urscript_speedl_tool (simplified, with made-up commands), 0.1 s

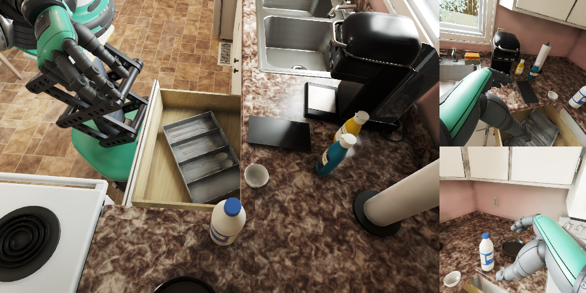R -148 305 298, 67 71 -23, 10 -38 -92, 86, tips 15 -3 125, 24 97 125, 6 100 125, -10 40 66, -21 39 60. L -12 337 723, 2 62 -79, -99 10 5, 96, tips 15 12 123, 21 -106 124, 4 -106 125, -13 -107 122, -28 -104 102. Camera 1468, 6 85 52, 100 -7 0

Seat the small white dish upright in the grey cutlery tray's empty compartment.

right: speedl(in_tool([0.028, -0.021, 0.123, 0.09, -0.26, -0.66]), a=5)
right: rq_move(29)
right: set_thumb([0.000, 0.000, 0.000])
right: set_index([-0.001, -0.011, 0.000])
right: set_middle([0.000, 0.000, 0.000])
right: set_ring([0.000, 0.000, 0.000])
right: set_little([0.000, 0.000, 0.000])
left: speedl(in_tool([0.000, 0.000, 0.000, 0.00, 0.00, 0.00]), a=5)
left: rq_move(0)
left: set_thumb([0.000, 0.000, 0.000])
left: set_index([0.000, 0.000, 0.000])
left: set_middle([0.000, 0.000, 0.000])
left: set_ring([0.000, 0.000, 0.000])
left: set_little([0.000, 0.000, 0.000])
